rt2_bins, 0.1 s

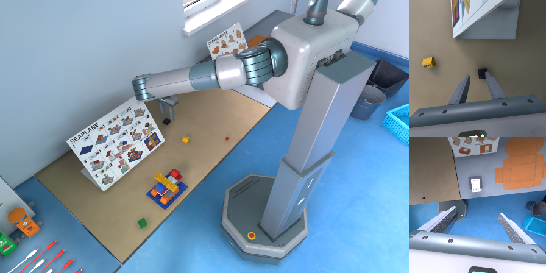R 415 -439 549, 0 0 -100, 0 -100 0, 128. L 591 323 52, -1 0 -100, 92 40 -1, 47. Base. Camera -468 846 1168, 54 -40 -74, -59 -80 0

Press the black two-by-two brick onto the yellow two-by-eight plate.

0 128 128 128 128 128 128 0 128 128 127 128 128 128 162 128 128 128
